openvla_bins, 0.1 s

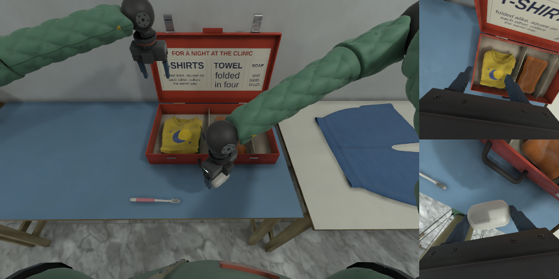R 30 127 627, -1 64 77, 72 -54 45, 84. L -201 -247 692, 0 52 85, 100 0 0, 72. Base. Head 0 50. Camera 686, 0 -64 -77

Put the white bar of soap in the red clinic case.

139 119 130 128 123 122 181 128 128 128 128 128 128 167 128 128 128 128 128
